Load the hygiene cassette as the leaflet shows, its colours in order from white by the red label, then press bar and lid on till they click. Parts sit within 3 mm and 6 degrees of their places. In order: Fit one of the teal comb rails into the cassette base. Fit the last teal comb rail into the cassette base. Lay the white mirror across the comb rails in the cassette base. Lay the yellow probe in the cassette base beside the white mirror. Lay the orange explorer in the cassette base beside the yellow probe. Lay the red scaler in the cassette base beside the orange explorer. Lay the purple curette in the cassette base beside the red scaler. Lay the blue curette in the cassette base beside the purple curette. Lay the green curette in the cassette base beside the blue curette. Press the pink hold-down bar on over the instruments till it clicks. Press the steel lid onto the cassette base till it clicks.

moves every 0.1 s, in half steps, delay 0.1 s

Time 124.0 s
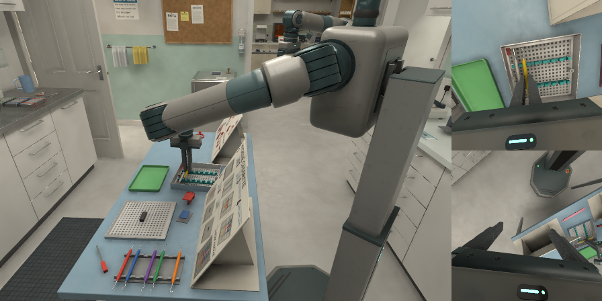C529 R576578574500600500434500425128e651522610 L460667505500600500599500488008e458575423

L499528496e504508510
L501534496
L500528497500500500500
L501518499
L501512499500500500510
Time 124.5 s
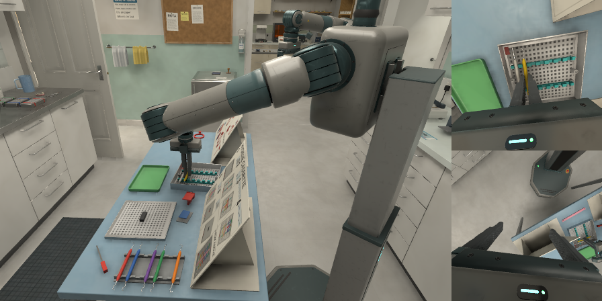C529 R576578574500600500434500425128e651522610 L460672505500600500599500488008e459576424

L501506499500500500505
hold
hold
hold
hold
L501474499
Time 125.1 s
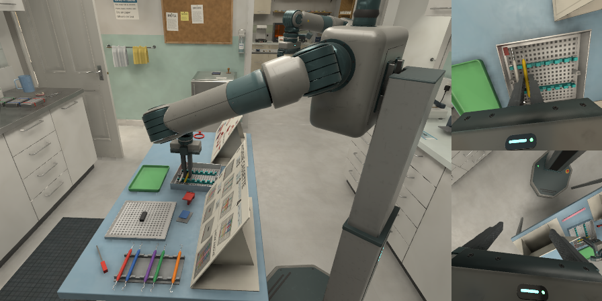C529 R576578574500600500434500425128e651522610 L460674505500600500599500488013e459577424

L503450494
L503426477
L504418453500500500505
L504428417500498500500
L507444388
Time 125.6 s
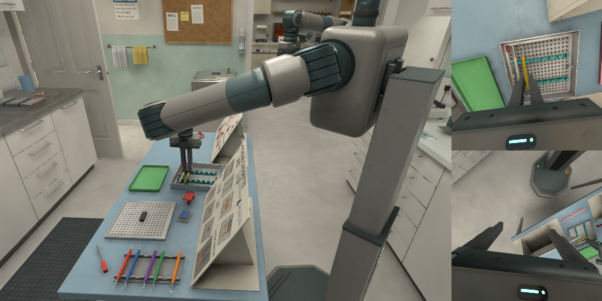C529 R576578574500600500434500425128e651522610 L460664502500600500599500488017e457572420

L508466370
L509480363499496499500
L509492360
L509496360
L511498359499498499500
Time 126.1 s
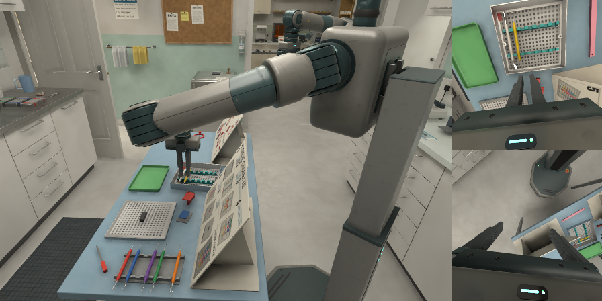C529 R575578574500600500434500425128e651522610 L462656474499600500600501491018e458564389

L511498359
L512498360500496500500
L512498360
L512498360
L509498360499498499497
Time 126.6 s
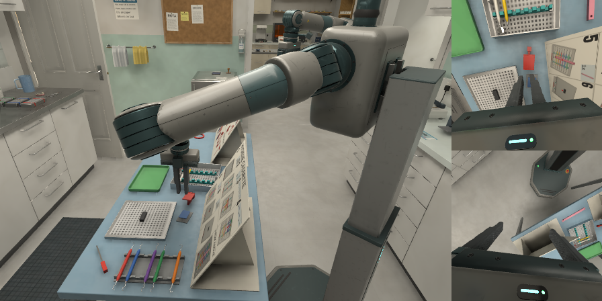C529 R575578574500600500434500425128e651522610 L464656447499600500600501492018e465558367

L509498360499498499500
L509498360500496500500
L512498360500496500500
L511498361
L511500364
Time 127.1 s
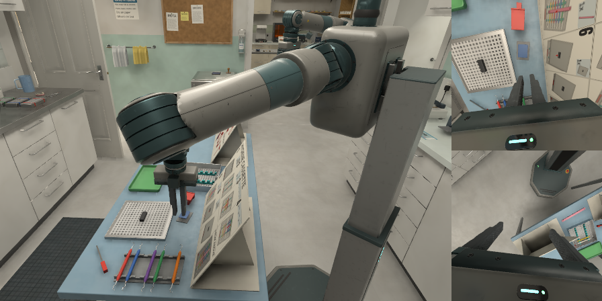C529 R575578574500600500434500425128e651522610 L466656415500600500600500495015e481544341

L509504368500498500500
L509510377e559450446
L511516384500496500500e551460457
L508528404e534478474
L507536425
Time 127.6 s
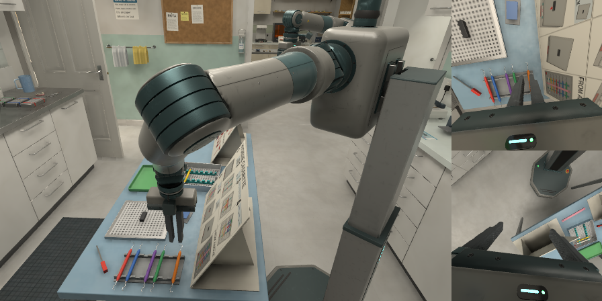C529 R575578574500600500434500425128e651523610 L468658391500600500600500496015e492534331

L504536453
L503528477
L501516493
L503510500
hold
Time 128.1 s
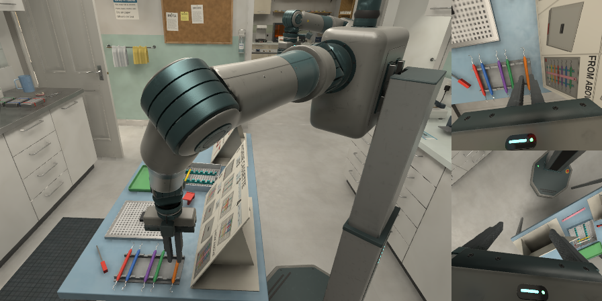C529 R575578574500600500434500425128e651523610 L468665381500600501600500497015e493533330

hold
hold
L503514500
L504530501
L504538501
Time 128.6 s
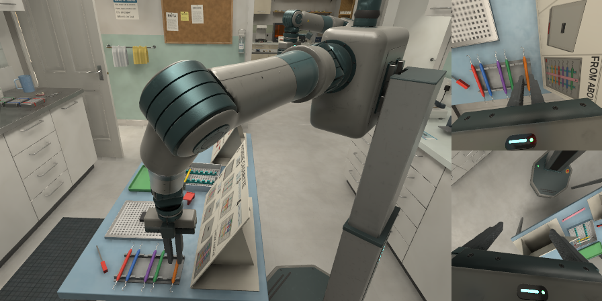C529 R575578574500600500434500425128e651523610 L469667381500600500600500497015e493534330

L504534501
L503522500
L501512499
hold
hold
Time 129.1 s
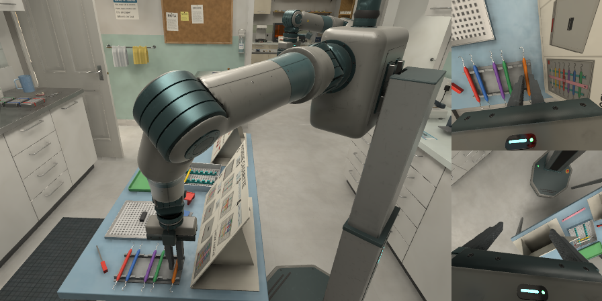C529 R575578574500600500434500425128e651523610 L469673381500600500600500497015e489538333

L503500500
L503500500500500500485
hold
hold
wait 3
L503474500
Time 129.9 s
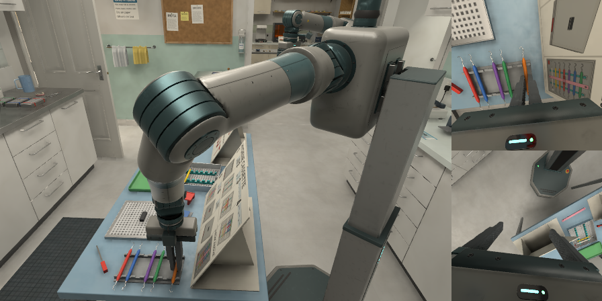C529 R575578574500600500434500425128e651523610 L469673381500600500600500497008e489538333

L503450503
L503424525
L503412554
L502420589500502500500
L502436615
